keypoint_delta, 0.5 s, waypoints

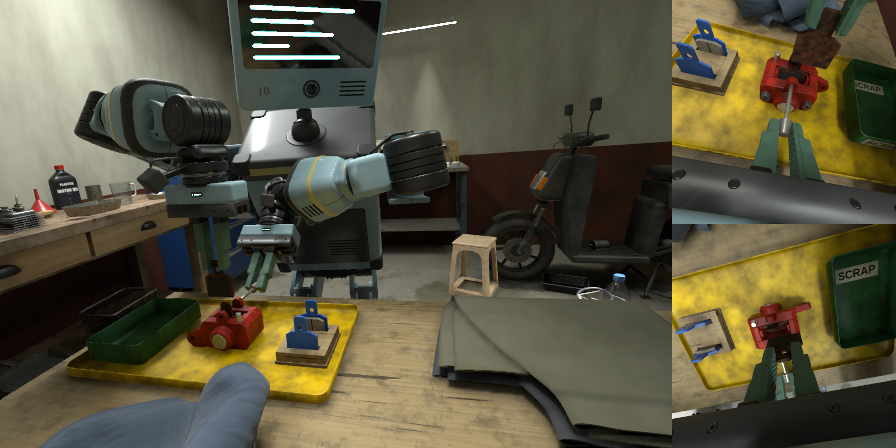R -199 161 502, -2 100 -3, -97 -1 24, 17. L -164 237 583, -18 64 -75, -97 0 24, 13. Base. Camera 1097, -2 23 97, 100 8 0

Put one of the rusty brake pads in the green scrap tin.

R423516536467487435500487427 L499500500513499497489499503 B500500500
